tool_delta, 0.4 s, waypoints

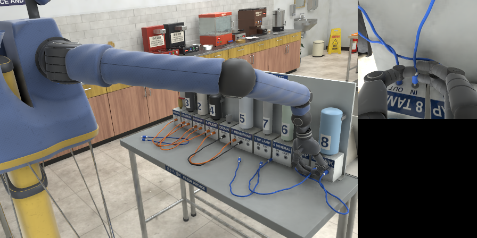R 505 746 1166, 20 98 -1, -65 14 75, 1, tips 0 -15 159, 15 6 161, -15 11 160. Camera 788, -3 36 93, 100 8 0

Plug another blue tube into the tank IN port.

R495500502500500500499t500505497i500495497m500497499
